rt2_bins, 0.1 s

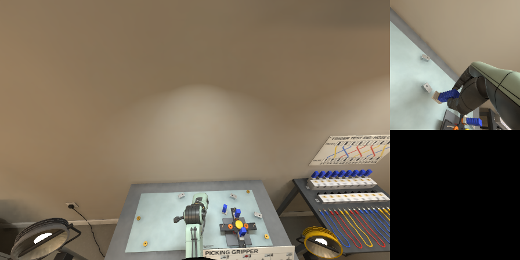R 492 -8 223, 0 -25 -97, 100 3 -1, 10, tips 20 35 148, 21 74 150, 8 54 76, -13 52 67. Base. Camera 117 6 1070, 80 5 -60, 7 -100 0

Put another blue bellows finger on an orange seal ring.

0 129 110 128 128 128 130 255 128 128 128 128 128 128 128 128 128 128 128 128 128 128 128
